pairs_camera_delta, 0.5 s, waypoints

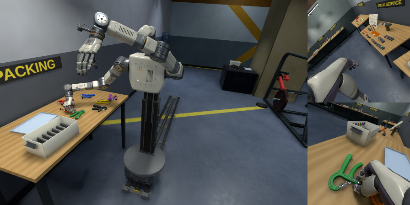R -723 83 1427, 30 87 40, -7 43 -90, 4, tips 16 32 125, 16 58 125, 6 44 67, -9 40 60, -21 40 54. L -301 -153 724, -7 90 44, 27 -41 87, 96, tips 15 12 123, 21 -106 124, 4 -106 125, -13 -107 122, -28 -104 102. Base. Camera 767, 7 -90 -44

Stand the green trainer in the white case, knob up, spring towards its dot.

R: position x=+25 y=-43 z=-23 rotation rx=-0.8 ry=+0.3 rz=-0.7 grip=-4 thumb thumb_x=-1 thumb_y=+6 thumb_z=-2 index index_x=+0 index_y=-4 index_z=-2 middle middle_x=+0 middle_y=+0 middle_z=-3 ring ring_x=+0 ring_y=+2 ring_z=-2 little little_x=+0 little_y=+1 little_z=-1 | L: position x=-1 y=+0 z=+0
